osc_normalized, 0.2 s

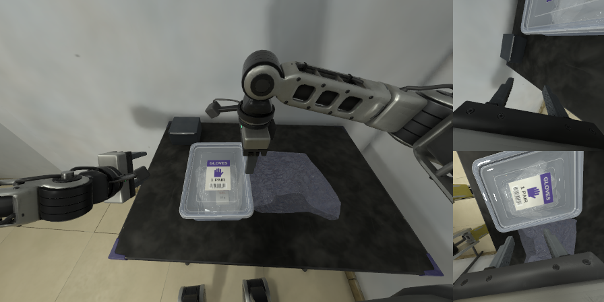R 381 -86 202, 0 1 -100, 100 -7 0, 60. L 425 209 144, 76 -15 -63, -63 5 -78, 60. Base. Head -5 48. Camera 119 -7 526, 67 -6 -74, -9 -100 0

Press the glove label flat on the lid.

done
